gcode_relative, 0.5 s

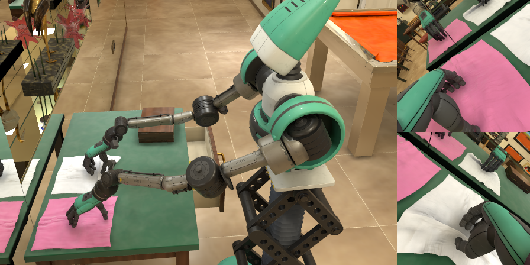R 670 -249 815, 3 7 -100, 100 0 3, 24, tips 15 30 123, 21 69 125, 4 69 125, -13 64 122, -27 66 109. L 669 13 814, 2 -7 -100, -100 1 -2, 87, tips 15 8 123, 21 -93 125, 4 -94 125, -13 -92 122, -27 -91 109. Base. Camera 390 1077 1806, -8 -84 -53, -100 9 0

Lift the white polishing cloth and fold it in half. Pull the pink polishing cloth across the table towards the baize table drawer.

T1 G91 G1 X-0.2 Y0.1 Z0.4 A0.0 B0.0 C0.0 S68.3
T1 M100 (thumb) 0.2 -24.0 0.7
T1 M100 (index) 0.1 21.6 0.4
T1 M100 (middle) 0.0 22.0 1.7
T1 M100 (ring) 0.0 25.8 0.3
T1 M100 (little) -0.2 23.1 0.3
T2 G91 G1 X-0.4 Y-0.3 Z-2.1 A0.0 B0.0 C0.0 S29.3
T2 M100 (thumb) 1.8 -48.3 -0.8
T2 M100 (index) -1.0 21.0 0.8
T2 M100 (middle) -0.2 10.3 -0.6
T2 M100 (ring) 0.0 5.2 0.0
T2 M100 (little) 0.8 4.0 1.3
M100 (base) -0.3 0.0 0.0
